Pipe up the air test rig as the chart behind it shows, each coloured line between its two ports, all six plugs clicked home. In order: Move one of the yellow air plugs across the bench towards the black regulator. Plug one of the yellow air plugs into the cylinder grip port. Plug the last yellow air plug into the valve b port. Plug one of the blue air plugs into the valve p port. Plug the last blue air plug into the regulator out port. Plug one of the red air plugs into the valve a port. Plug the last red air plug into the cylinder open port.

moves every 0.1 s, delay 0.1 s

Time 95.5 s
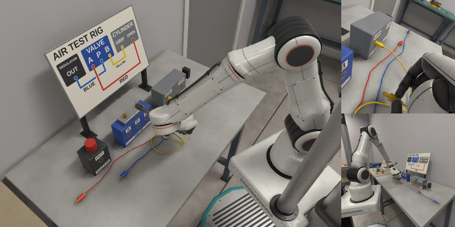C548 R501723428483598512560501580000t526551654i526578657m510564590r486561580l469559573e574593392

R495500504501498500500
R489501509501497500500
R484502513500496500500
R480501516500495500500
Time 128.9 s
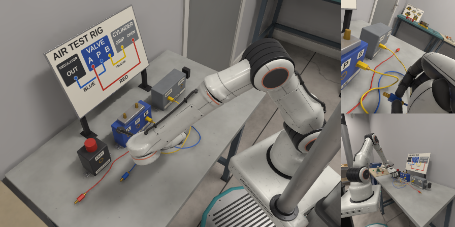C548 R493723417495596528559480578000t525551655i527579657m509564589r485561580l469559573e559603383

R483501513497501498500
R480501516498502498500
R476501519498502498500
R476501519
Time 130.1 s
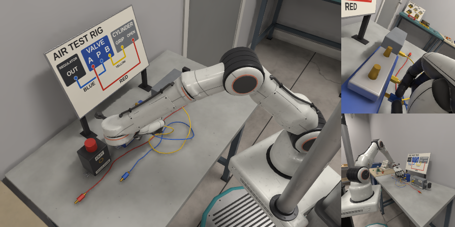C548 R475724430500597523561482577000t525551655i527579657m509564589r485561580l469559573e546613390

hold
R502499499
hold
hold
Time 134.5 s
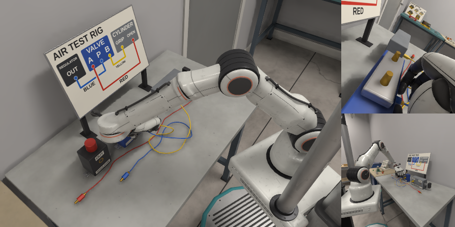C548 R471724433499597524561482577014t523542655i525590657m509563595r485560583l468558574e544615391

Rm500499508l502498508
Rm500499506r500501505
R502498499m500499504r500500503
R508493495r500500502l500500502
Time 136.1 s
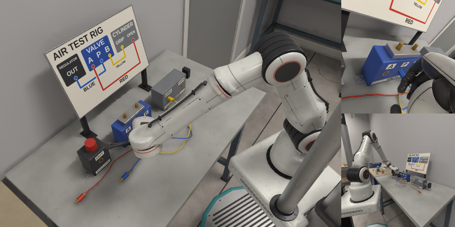C548 R471721408493599510490490599014t524542655i525592657m509561605r486557594l469555584e564599384

R489507480497474498500
R489506480497474498500
R489506480497474497500
R489506480497475497500
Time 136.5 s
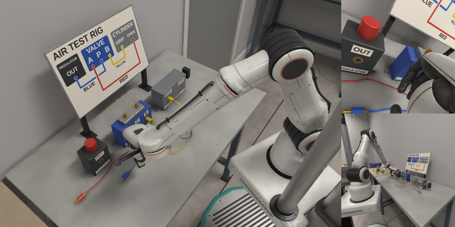C548 R466724399495600504452494587014t524542655i525592657m509561605r486557594l469555584e568597384

R489506481498476498500
R490505484498479498500
R493503488499484499500
R495502492499489500500
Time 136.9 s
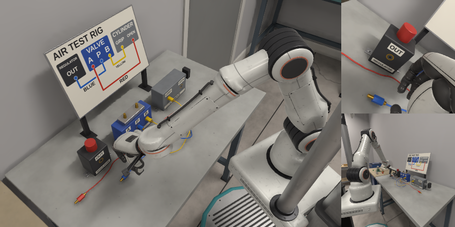C548 R461728391500600501425499566014t524542655i525592657m509561605r486557594l469555584e568597385

R497501495499493500500
R498500498499496500500
hold
hold
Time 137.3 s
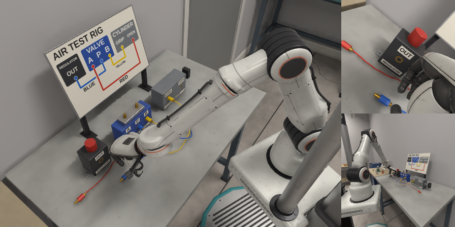C548 R460728388500600501419500559014t524542655i525592657m509561605r486557594l469555584e567597385

hold
R499506498499501500500t500504500i500495500
R497513496
R497517496t500504500i500494500
R498516497t500503500i500494500
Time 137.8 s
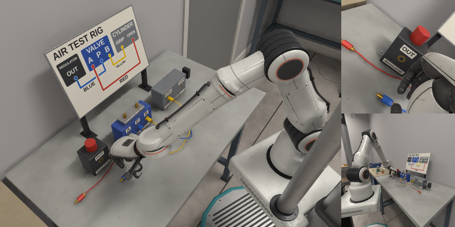C548 R459731387500600500419501559010t524544655i525589657m509561605r486557594l469555584e565598385

R500513499500501501500i501494500
R500508500t500503500i501494500
R501504500t500503500i501494500
Rt500504500i500494500
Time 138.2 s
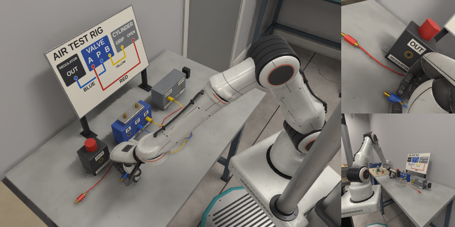C548 R458737387500600500420500560003t524548655i526582657m509561605r486557594l469555584e561601384

Rt501503498i501496498l501500500
Rm500500498r500500498l501500498
Ri501497497m500500497r500500497
Rm500500496r500500497l500501498
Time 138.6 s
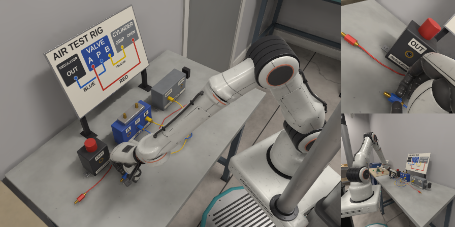C548 R458737387500600500420500560001t524548655i526579657m509561605r486557593l470555584e561601384

R501497500l500501498
R501495500
R501491500t500504499i500496499r500500499
R501487501m500500499
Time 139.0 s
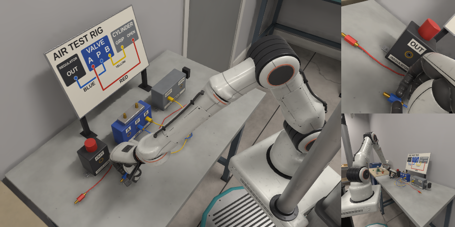C548 R458737386500600500420500560000t525549654i526579656m509561601r486557590l469556581e562601384

R501482501t500505498i500495498r500501498l501500499
R501481500t501507497i501494497m500501498
R501487500i501493497r500501498l501500499
Rt501508497l500500499
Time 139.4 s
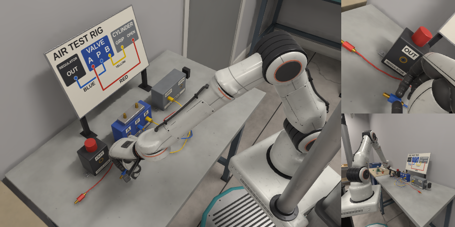C548 R458730387499600500420500560000t524549654i526579657m509562600r486558589l470556580e565598384

hold
Rt501509497i502492496m500500498r500500498l500501499
hold
R503499498499504500500t501510496i502490495l501500499
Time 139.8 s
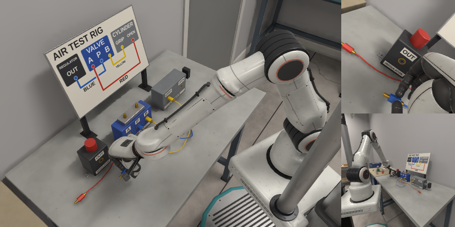C548 R458729387500600500420500560000t524550655i526579657m509562598r486558587l469557579e566598385

R504498496498508500500
R505497495498512500500t501511495i501489494m500500499r500501499l501500499
R506497494497516500500
R505497493497520500500t502512494i503488493m500500498r499501498l500501499
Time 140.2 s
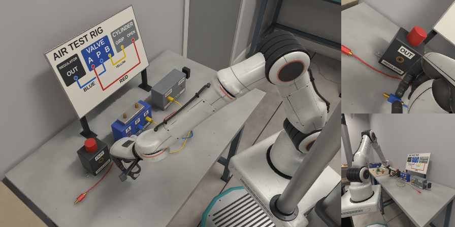C548 R459729385499600497427501569000t524550655i526579657m510562597r486558586l470557578e566598383

R503497495497521500500
R501496495496522501500
R501497497496523501500t501514493i501487492m500500499r500500499l501500499
R501497497496524501500
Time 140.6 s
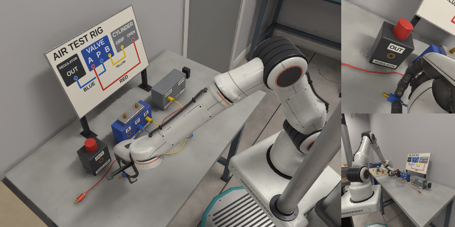C548 R461727382496600492452505588000t525550655i528578657m510562595r485559584l469558577e564600381

R500497497496524501500t501515493i501486492m500500498r500501498l501500498
R501496496497523502500i503485491
R502496496497523503500t502516492
R502497495497523503500
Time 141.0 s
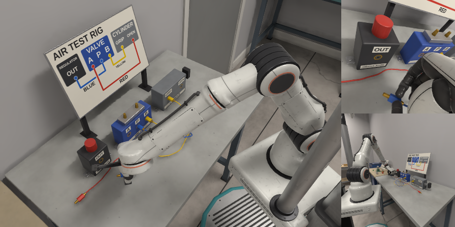C548 R460726380490599489487510599000t524550655i526578657m510562593r486560583l470558575e560603378

R502497494497523503500t502517492i503484490m500501499r500501499
R503497494498523503500t503518491i504483489l500501499
R504496494498523503500
R504497494498522503500i504482489m500500498r500500498
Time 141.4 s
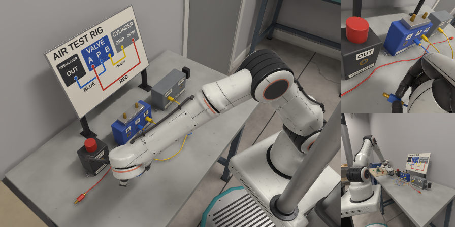C548 R461725378480598490522514596000t524550655i526578657m510563592r486560582l469558574e556606376

R503497494498520503500t503519490l500500499
R502497495498517503500t503520490i504481488r499501498
R502498497498514502500
R502499498499510501500
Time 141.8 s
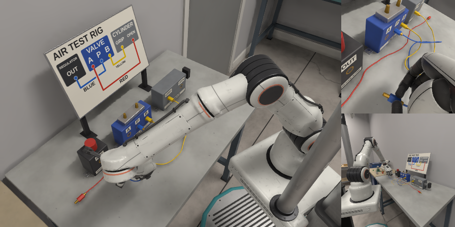C548 R461724375473596495550519585000t524550655i526578657m510563590r486560580l469559573e554608375

R501499499499506501500
R501499499499503501500
Rm500501499l501500499
hold
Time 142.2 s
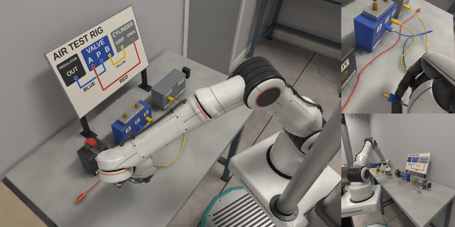C548 R462723375471596497559521578000t525550655i527578657m510563590r485561580l469559573e553609374

hold
R496500505499499499500
R490500509
R483501513499500498500
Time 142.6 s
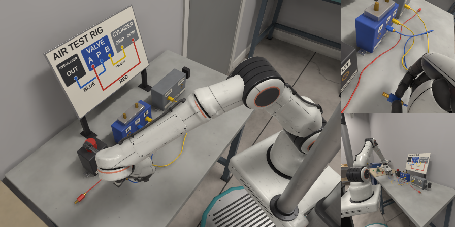C548 R460723376471596496559521578000t525550655i527578657m510564589r485561580l469559572e552609375

R479501516499500498500
R477501519499500499500
R477500519499500500500
R480500516499500500500
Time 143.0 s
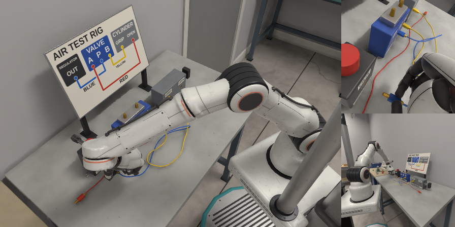C548 R451724383474596494559520578000t525550655i527578657m510564589r485561580l469559572e546615377

R485500512
R490499508
R495498504
R498498502
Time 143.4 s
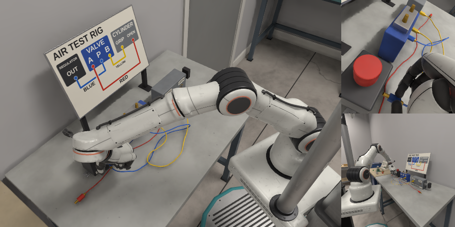C548 R444724387475597494559521578000t525550655i527578657m510564589r485561580l469559572e541621380

hold
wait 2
R501499500
R500499501
R498499502
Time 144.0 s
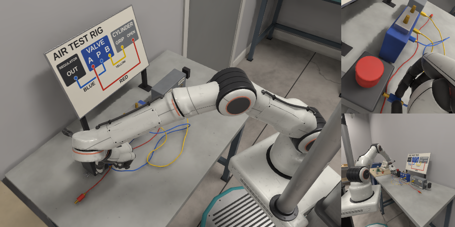C548 R444724388474596494559521578000t525550655i527578657m510564589r485561580l469559572e541621380

R497499503
R498499503
R498499503
R498499502
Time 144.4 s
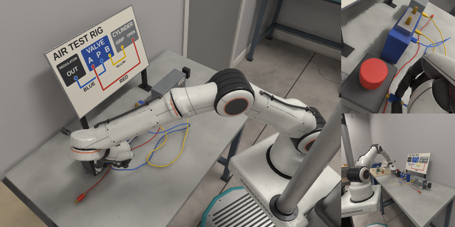C548 R442724389474596494559521578000t525550655i527578657m510564589r485561580l469559572e540622380

hold
hold
R497498503
R494497506
R493498507
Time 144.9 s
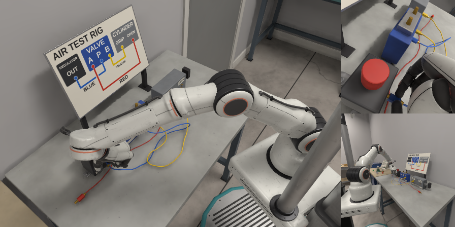C548 R441724389474596494559521578000t525550655i527578657m510564589r485561580l469559572e539623380

R493498507
R492498507
R491498508
hold
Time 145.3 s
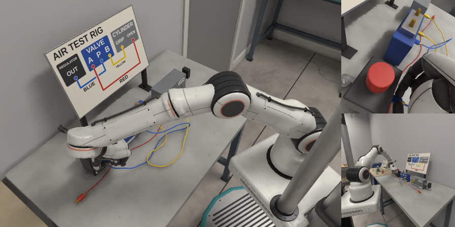C548 R440724390475597494560521578000t522551655i526579657m510564589r485561580l469559572e538625381

R495498505
hold
hold
R499498502
R502498500
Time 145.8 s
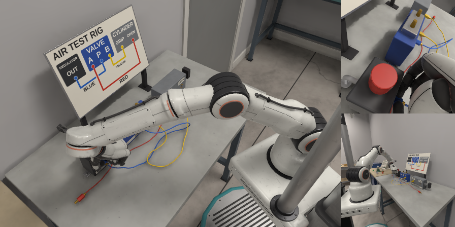C548 R439724391474596494560521578000t521551655i526579657m510564589r485561580l469559572e537626381

R502498500
hold
hold
R502498500
R504498499
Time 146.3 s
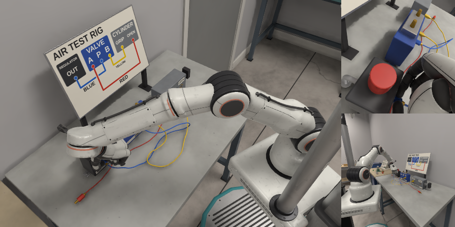C548 R439724391474596494559521578000t522551655i527578657m510564589r485561580l469559572e538625381

hold
hold
Rt503515492i502485491
R502498499t501505498i501495498
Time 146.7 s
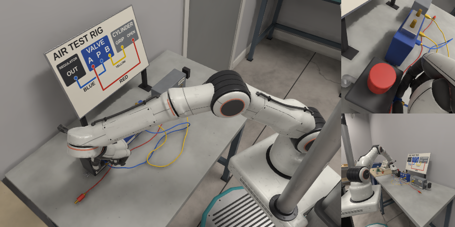C548 R439724391474596494559521578000t523550655i527578657m510564589r485561580l469559572e538624381

Rt500499500i501500500l500500501
R502499499i501501500l500500501
Rt500498500i500502500l501500500
Rt500497500i500503500l501500499
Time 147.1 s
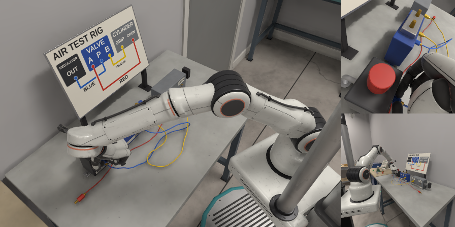C548 R440724391474596494559521578002t523549655i527579658m510564589r485561580l468559573e538624381

R502499499t500494500i499508500m500499502r500499502l501499501
R503499499t500490500i498512499m500499508r500500505l500499502
Rt501494500i498509499m499499508r500499506l501498507
Rt501498499m499500509r501495506l501499504
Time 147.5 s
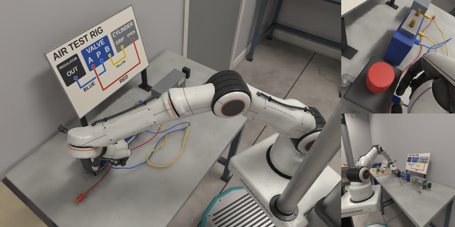C548 R440724390474596494559521578012t523543655i526588657m510563592r485560582l468558574e538624381

Rm499499508r501496506l501498507
Rt501501500m500499506r500499507l501499506
R502498499m500500503l501499505
R508494495m500500502
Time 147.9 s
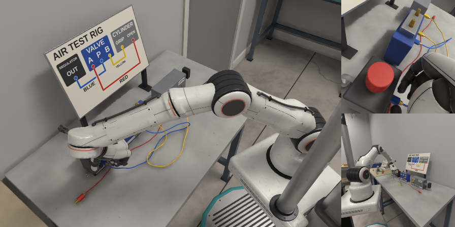C548 R440724390474596494559521578016t524541654i525592657m509562603r486556591l469556582e538624381

R515488490r500500501
R519477485500498500500
R517469483501494499500
R506468485502486498500
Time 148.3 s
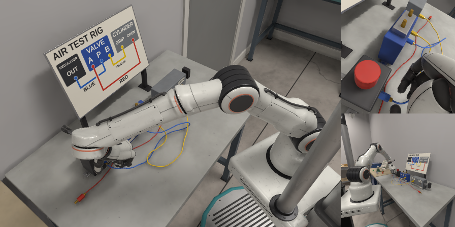C548 R445719386474596493558521579015t525541655i525592657m509562605r486557594l470555584e543618379

R494472489502479496500
R487475491502475496500
R485477491503475497500
R485477491503475497500
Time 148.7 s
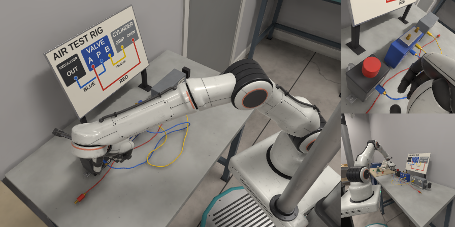C548 R444706380481598490534517592015t525541655i525592657m509562605r486557594l470555584e548613377

R485477491502475497500
R485478491502475498500
R485480491503475498500
R486485490503475499500
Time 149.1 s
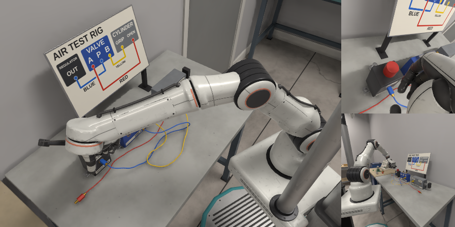C548 R438697376490599488497512599015t525541655i525592657m509562605r486557594l470555584e549612376

R486490490503474499500
R486495490503475500500
R486498490503475500500
R487502490503476501500
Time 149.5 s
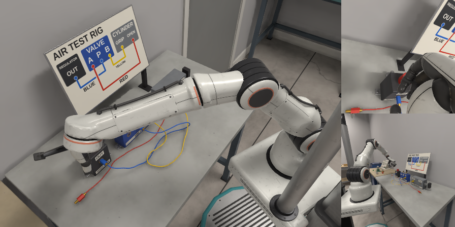C548 R431692372498600491459507591015t525541655i525592657m509562605r486557594l470555584e550611376

R487508490503476501500
R488525492502478501500
R490543493502480501500
R493554494501484502500
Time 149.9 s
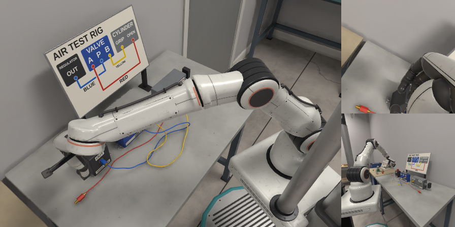C548 R425697368502600497429503570015t525541655i525592657m509562605r486557594l470555584e550611376

R495553495500488503500
R497548496500491502500
R497539497500493502500
R499527498500495502500
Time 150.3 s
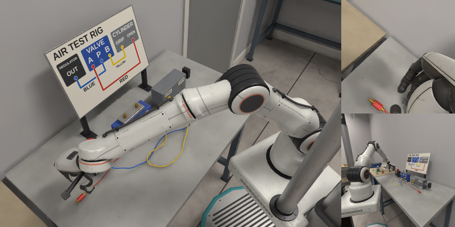C548 R422719365502600500416501554015t525541655i525592657m509562605r486557594l470555584e545616376

R500518499500497501500
R500508500
hold
hold
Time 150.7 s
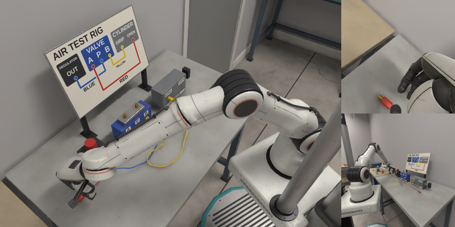C548 R421728365501600501413500549015t525541655i525592657m509562605r486557594l470555584e543619375

hold
R501507500t500503500i500497500
R501514499499500501500t500505500i501495500
R501517499i501495500
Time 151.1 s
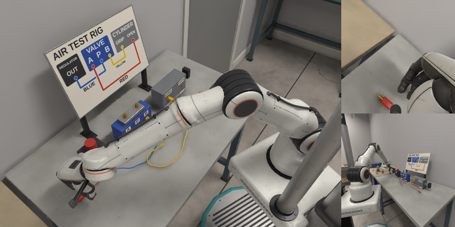C548 R421729365500600500413500549014t525542655i525592657m509562605r486557594l470555584e543620375

R501515500t500503500i501494500
R501512500t500502500i500495500
R501509500t500502500i500494500
R501504500t500503500i500494500
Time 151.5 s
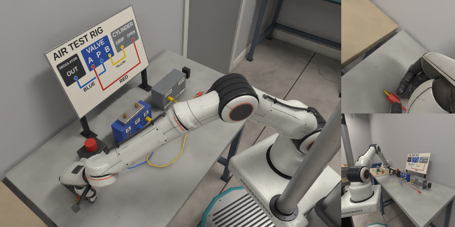C548 R421737364500600499413500549006t525546655i526585657m509562605r486557594l470555584e541622375

Rt500504500i501494500
Rt500503498i500497498
Rm500500498r500500498l500501498
Rt501505497i501495497m500500497r500501497
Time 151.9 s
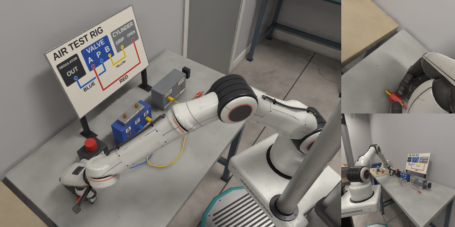C548 R421738364500600499413500549002t524548655i526581658m509562605r486557594l470555584e540623375

Rm500500497r500501497l501500498
R501497500t501505499m500500497l501500498
R501494500
R501491500
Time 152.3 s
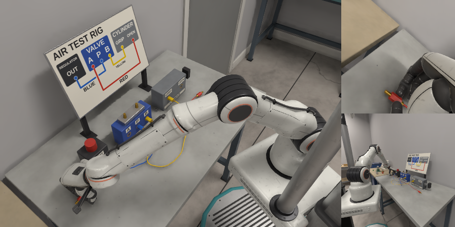C548 R421737364500600499413500549001t525549654i526580656m509562602r486558590l470556582e540623375

R501487500
R501482501t500505498i500495498m500500499r500500498l500500499
R501481501
R500487500t501506498i501494498m500500498l500500499
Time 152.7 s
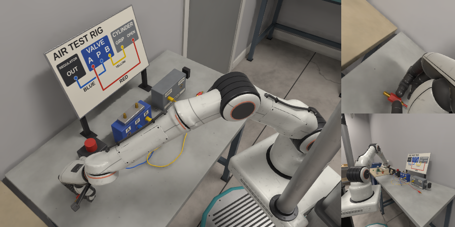C548 R421732364500600499413500549000t525549655i526579656m509562600r486558590l470556581e542620375

R501495500t501507497i501493497r500501498l500500499
Rt501508497m500500498
Rt501509496i501492496l501501499
R501499500500501500500
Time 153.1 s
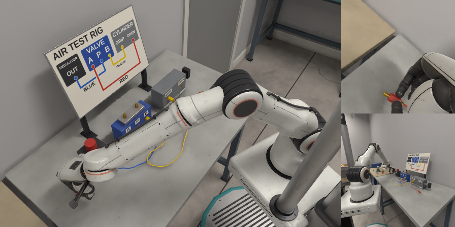C548 R421729364500600499413500549000t525550655i526579657m509562598r486558587l469556579e543619375

R507496496500504501500t501511495i502491495m500500499r500500499l501501499
R514492490501508501500
R523486484502513502500t502512495i502490495m500500498r499500498l500500499
R529482479503518503500i502489494l500500499
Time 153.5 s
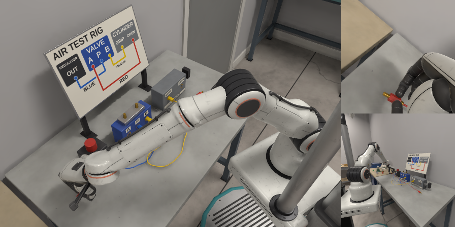C548 R424728362499600500416499555000t524550655i526579657m509562597r486559586l470557578e545618374

R535480478503522503500
R538480482503525503500t502513494i502488493m500501499r500501499l501500499
R537484493503527503500
R536488505504528503500t502514493i502487493m500500499r500501498l501500499
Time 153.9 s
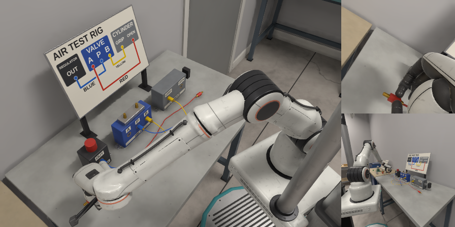C548 R437720354493600504438493578000t524550655i526579657m509562595r486559585l469557577e552613367

R533491515504527503500
R531492520503527503500t502515493i503486492m500500498l500501499
R531493522503527502500
R532493523503527502500t502516492i503484491r500501499l500501499
